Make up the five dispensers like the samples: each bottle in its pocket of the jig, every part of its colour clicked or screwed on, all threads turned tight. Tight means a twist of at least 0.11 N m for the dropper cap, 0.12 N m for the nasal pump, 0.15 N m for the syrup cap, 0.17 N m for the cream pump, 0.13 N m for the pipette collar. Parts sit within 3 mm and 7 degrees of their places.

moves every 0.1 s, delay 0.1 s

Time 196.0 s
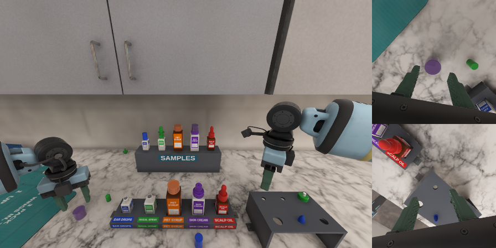C520 R568575330499600500555500584058e619529273 L403602329500600500587500549053e367542262

R554507499500471499500e522511477
R547506499500476499500e517507480
R535505499500482500500
R523504500500487500500
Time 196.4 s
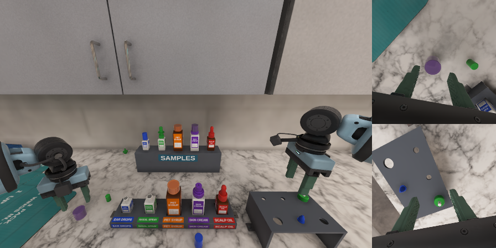C520 R592578329500600500516500599058e629534263 L403602329500600500587500549053e367542262

R512502501500493499500
hold
R499500500500500500500
hold
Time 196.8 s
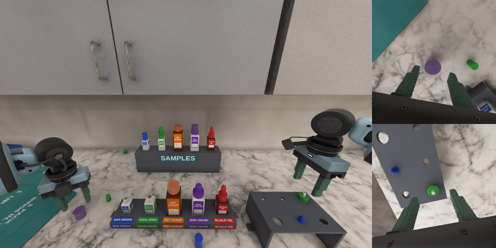C520 R598579329500600500504500600058e631535261 L403603329500600500587500549053e367542262

L500502500
L499513500
L498525500
L498530499
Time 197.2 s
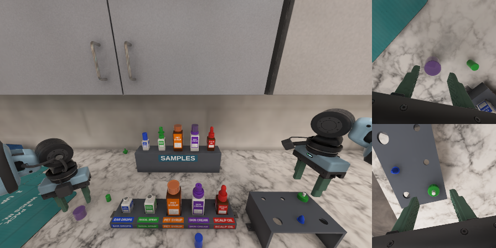C520 R598579329500600500504500600058e631535261 L403605329500600500587500549053e367542262

L499526500
L500515500
hold
hold
